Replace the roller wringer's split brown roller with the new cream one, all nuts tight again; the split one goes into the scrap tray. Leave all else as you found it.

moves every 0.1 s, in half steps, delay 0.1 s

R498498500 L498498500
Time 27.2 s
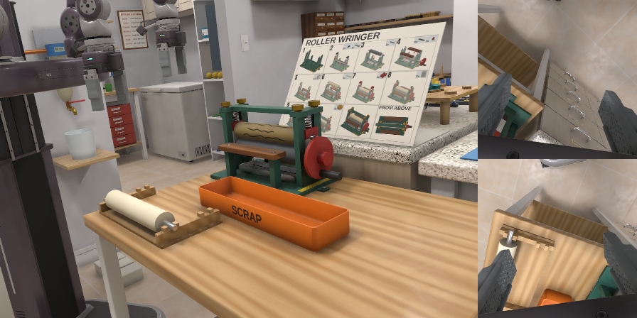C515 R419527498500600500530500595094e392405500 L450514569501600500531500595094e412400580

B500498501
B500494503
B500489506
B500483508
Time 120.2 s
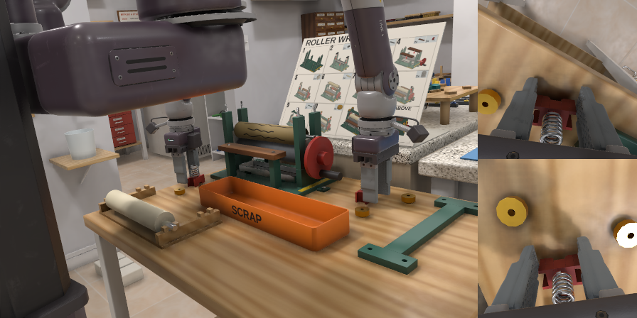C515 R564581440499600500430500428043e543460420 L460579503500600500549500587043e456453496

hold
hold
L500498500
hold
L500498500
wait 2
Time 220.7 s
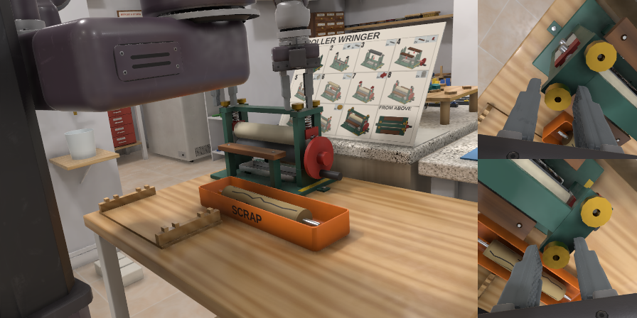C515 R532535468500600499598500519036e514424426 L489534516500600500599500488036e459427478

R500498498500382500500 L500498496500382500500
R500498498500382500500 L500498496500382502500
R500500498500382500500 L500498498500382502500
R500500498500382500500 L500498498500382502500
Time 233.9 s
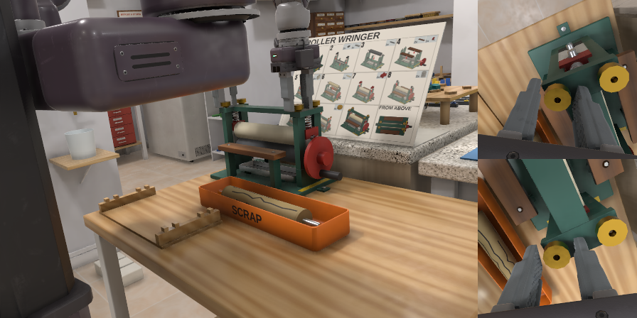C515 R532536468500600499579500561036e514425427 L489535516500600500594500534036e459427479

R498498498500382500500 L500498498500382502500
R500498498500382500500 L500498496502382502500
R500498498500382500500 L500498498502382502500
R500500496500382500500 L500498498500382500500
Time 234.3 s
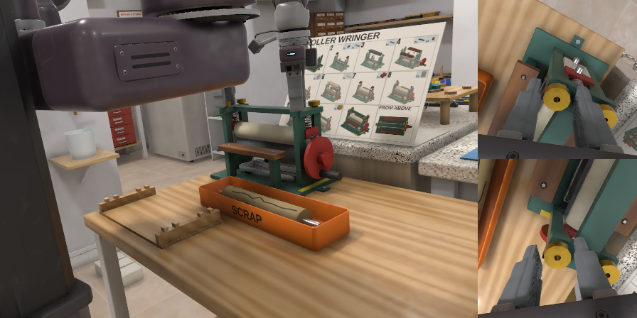C515 R532536468500600500503500600036e514424427 L489535516500600500534500594036e459427478

R500498498500382500500 L500498498500382500500
R500498498500382500500 L498498498500382500500
R500498498500380500500 L500498498500382500500
R498498498500380500500 L500498498500380500500
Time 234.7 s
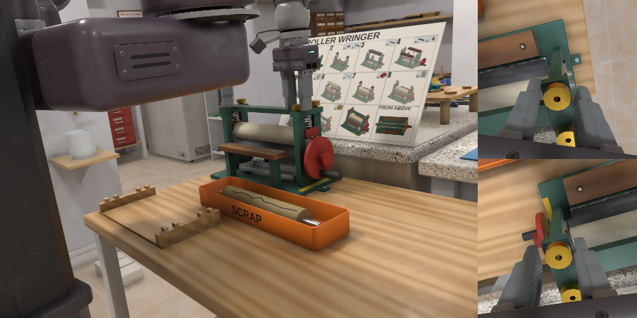C515 R532536468500600500418500558036e514424427 L489535516500600500440500580036e459427479

R498498498500382500500 L500498496500382502500
R500498498500382500500 L498498496500382502500
R500500498500382500500 L500498498502382500500
R500500498500382500500 L500498498502382500500
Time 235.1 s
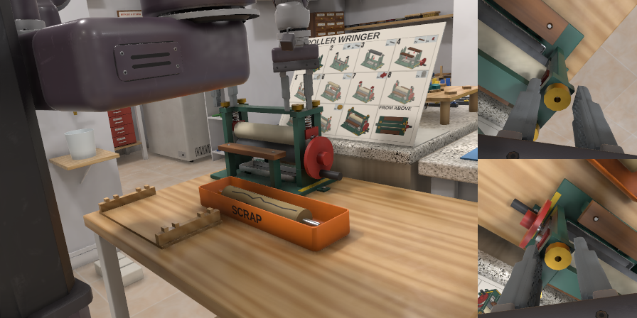C515 R532536468500600500401500485036e515425427 L489535516500600500401500516036e459427478

R500498496502382500500 L500498498500382500500
R500498496502384500500 L498498498500382500500
R500498498500390498500 L498498498500390500500
R498498498500402498464 L500498498500404500464
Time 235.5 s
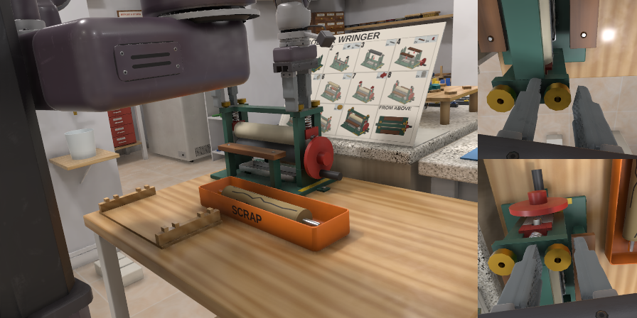C515 R532536468500600500447500415036e515424427 L489535516500600500424500435036e459427479

R498498498500440500500 L500498498500440500500
hold
R500498496500498500500
R500498496500504500500 L500498498500506500500
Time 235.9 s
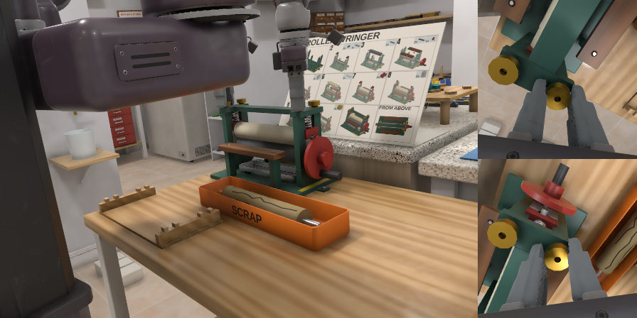C515 R532536468500600500481500402025e515424427 L489535516500600500452500412025e459427479

R500498496500528500500 L500498498500528500500
R500498496500560500500 L500498498500558500500
R500498496500588500500 L500498498500588500500
R500498498500608500500 L500498498500606500500
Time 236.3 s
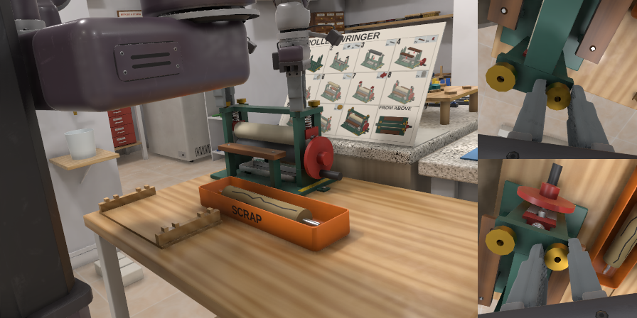C515 R532536468500600500453500412025e515424427 L489535516500600500428500430025e459427479

R500498498500616500500 L500498498500614498500
R500498498500616500500 L500498498500618498500
R500498498500616500500 L500498498500618498500
R500498498500618500500 L500498496500616498500
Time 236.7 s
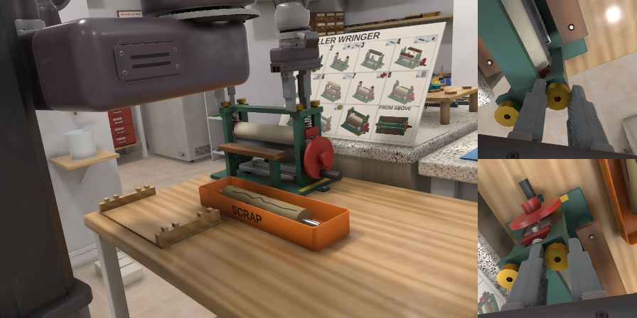C515 R531536468500600500403500476025e514424427 L489535516500600500400500508025e459427479

R502498498500618500500 L500498496500616498500
R502498498500618500500 L498498496500618500500
R502498498500618500500 L498498496500618500500
R502498498500616500500 L498498498498616500500
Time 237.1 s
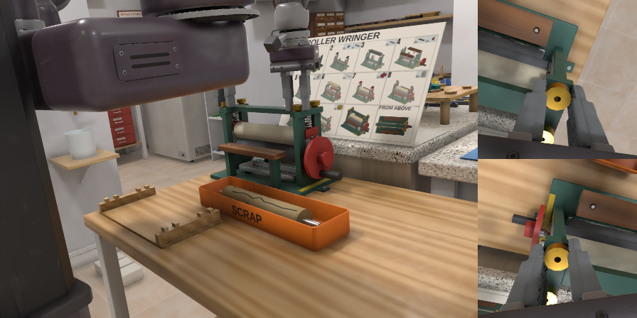C515 R531536468500600500426500568025e514424427 L489535516500600500451500587025e459427478

R502498498500616500500 L498498498498616500500
R504498498500618500500 L498498498500616500500
R504498498500618500500 L498498498500618500500
R504498496500612500500 L498498498500612500500
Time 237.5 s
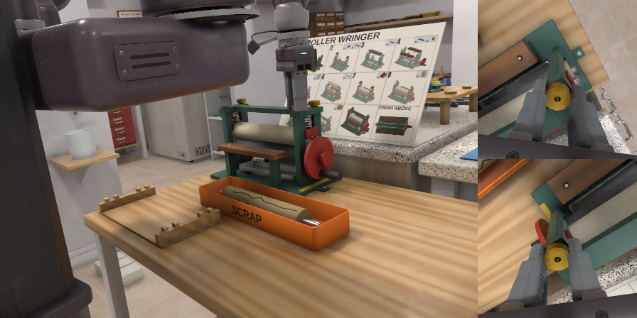C515 R531536468500600500504500600025e514425427 L489535516500600500534500594025e459427478

R504498496500588500500 L498498498500588500500
R504498496500558500500 L498498498500558500500
R504498496500530498500 L498498498500530500500
hold
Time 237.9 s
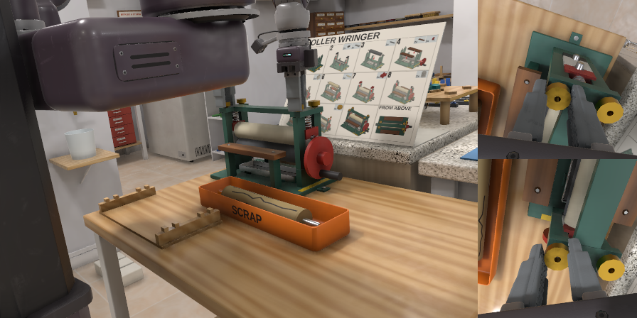C515 R531536468500600500547500588025e515425427 L489535516500600500572500569025e459427478

hold
hold
R502498496500502500513 L498498498500502500512
hold
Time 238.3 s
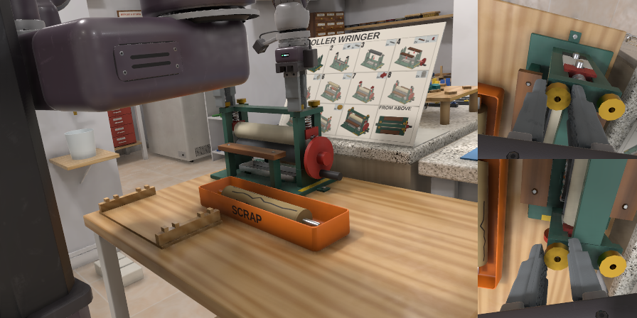C515 R531536468500600500548500588039e515425427 L489535516500600500573500569038e459427479

hold
hold
R500484498500496500500 L498486498500496500500
R500460496500488500500 L498466498500492500500
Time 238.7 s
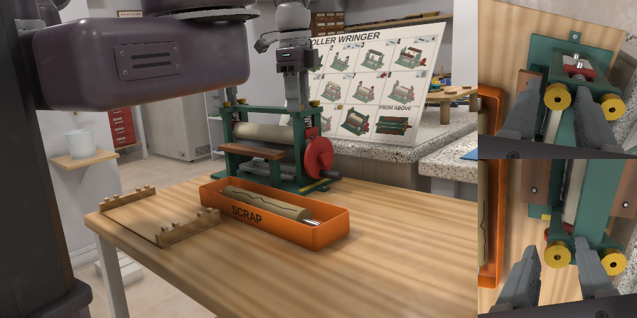C515 R532536468500600500548500587038e515424426 L489535516500600500573500568037e459427478

R493434489500468500500 L485446489500472500500
R481416472500442500500 L461434476500444500500
R465416451500420500532 L440430464500420502533
R449432427500410500500 L425432455500408502500
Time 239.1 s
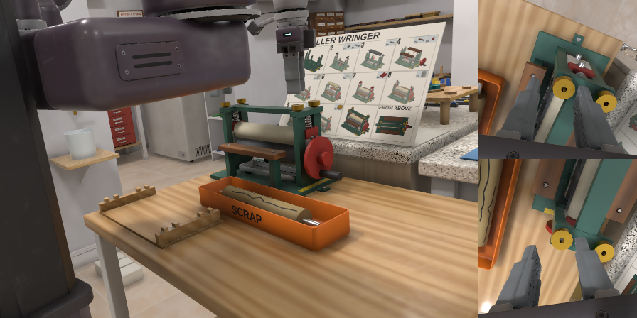C515 R529521465500600501519499598039e510411417 L484523513501600500550500587038e452415472

R444456421498418500500 L426442457500414502500
R453478432498434500500 L438458466498432500500
R470492457498458500500 L462476478498456502500
R488498481498482500500 L485490491498480502500
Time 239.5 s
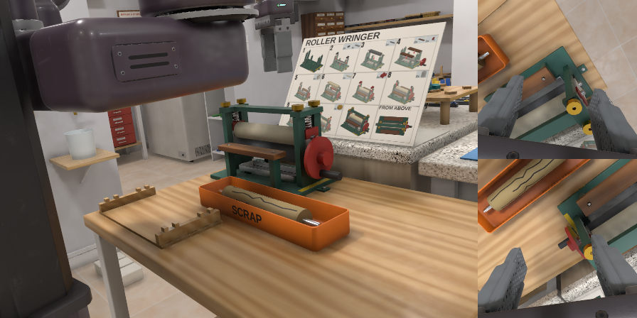C515 R519513450501600501466499594070e504403406 L470513505501600501497499600070e443405465

hold
hold
hold
hold
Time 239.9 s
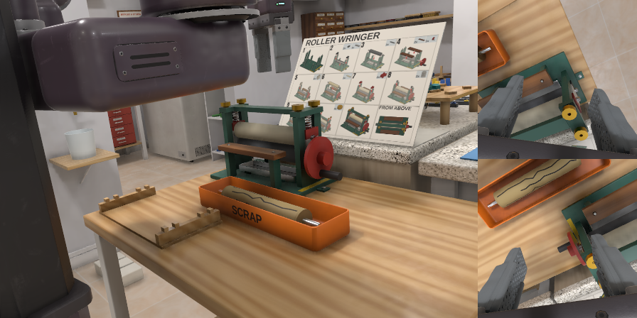C515 R518514450500600500462500593070e504403406 L469512505500600500492500600070e443405465

hold
hold
R500500498
hold
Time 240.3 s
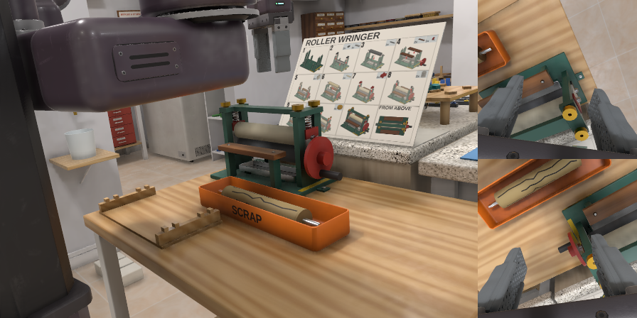C515 R518513449500600500462500593070e504403406 L469512505500600500492500600070e443405465

hold
hold
hold
hold
